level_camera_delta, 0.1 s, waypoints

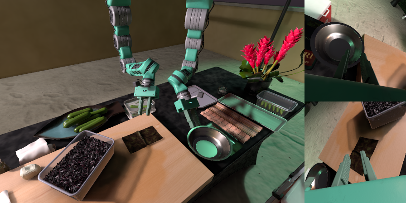R -36 472 537, -12 63 -77, -92 22 32, 29. L 205 508 498, 32 60 -73, -82 -22 -53, 28. Base. Camera 1388, 0 59 81, 100 -1 0

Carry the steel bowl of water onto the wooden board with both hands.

R560515480499494495500 L547507504499500505500 B500500500
